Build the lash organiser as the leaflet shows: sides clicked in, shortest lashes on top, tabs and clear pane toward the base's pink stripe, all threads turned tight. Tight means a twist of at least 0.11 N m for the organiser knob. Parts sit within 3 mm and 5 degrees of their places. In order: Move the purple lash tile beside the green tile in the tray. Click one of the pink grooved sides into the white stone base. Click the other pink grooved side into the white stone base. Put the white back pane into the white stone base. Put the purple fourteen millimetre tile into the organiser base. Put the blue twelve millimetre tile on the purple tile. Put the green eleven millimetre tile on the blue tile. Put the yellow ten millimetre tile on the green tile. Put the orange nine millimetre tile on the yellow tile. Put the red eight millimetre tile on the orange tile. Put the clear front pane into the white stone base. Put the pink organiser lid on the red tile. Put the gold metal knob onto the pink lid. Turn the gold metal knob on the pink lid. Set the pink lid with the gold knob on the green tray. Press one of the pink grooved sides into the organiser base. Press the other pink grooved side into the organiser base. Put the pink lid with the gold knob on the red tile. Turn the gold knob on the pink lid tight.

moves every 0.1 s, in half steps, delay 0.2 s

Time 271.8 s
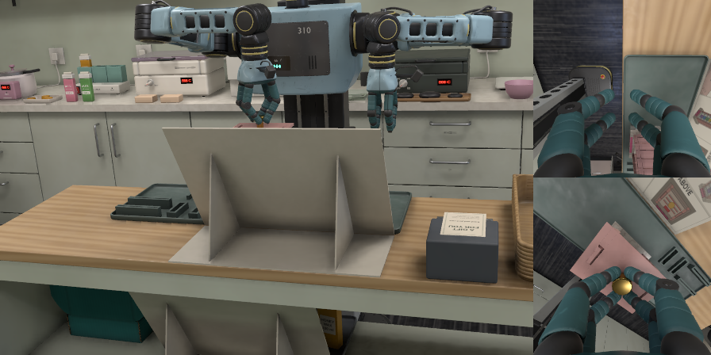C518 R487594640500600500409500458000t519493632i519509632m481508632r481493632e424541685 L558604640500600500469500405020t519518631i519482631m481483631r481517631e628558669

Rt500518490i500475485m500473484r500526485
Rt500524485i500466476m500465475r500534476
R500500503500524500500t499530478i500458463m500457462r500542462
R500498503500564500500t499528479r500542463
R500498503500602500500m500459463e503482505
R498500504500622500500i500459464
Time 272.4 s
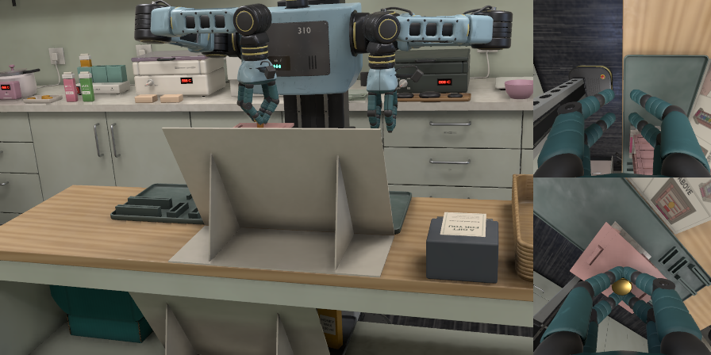C518 R487595640500600500406500465000t519497630i519506631m481505631r481495631e425541685 L558604640500600500469500405020t519518631i519482631m481483631r481517631e628558669

R498500504500628500500
R500500503500630500500
R500500503498630501500
R500500503498630501500m500458463
R498500501500630500500
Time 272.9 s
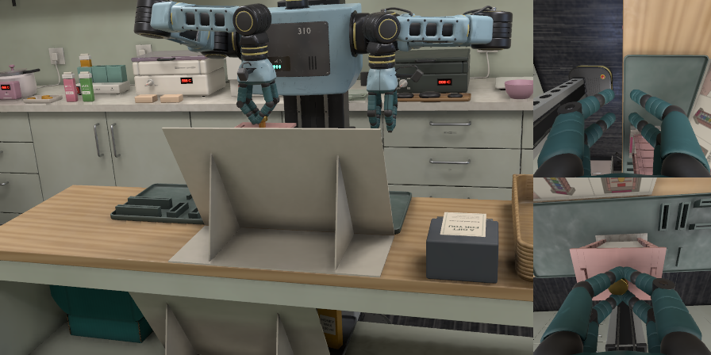C518 R487594640500600501415500552000t519497629i519506631m481505631r481496631e425537686 L558604640500600500469500405020t519518631i519482631m481483631r481517631e628558669

R498500501500630500500e506478505
R498500501500630500500
R500500503500630500500
R500498503500630500500
R498498504500630500500
